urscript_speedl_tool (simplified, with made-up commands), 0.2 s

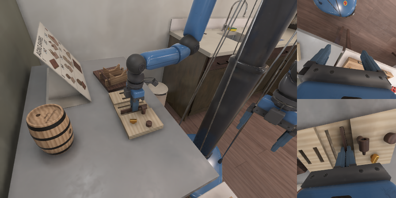R -24 484 528, 0 100 -1, 44 0 -90, 6. L 376 357 298, -9 99 -8, 66 0 -75, 94. Base. Camera 515, 6 63 78, 100 -9 0

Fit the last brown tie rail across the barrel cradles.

right: speedl(in_tool([0.004, 0.002, -0.019, 0.00, 0.00, 0.00]), a=5)
right: rq_move(254)
left: speedl(in_tool([0.000, 0.000, 0.000, 0.00, 0.00, 0.00]), a=5)
left: rq_move(0)
set_base([0.000, 0.000, 0.00])
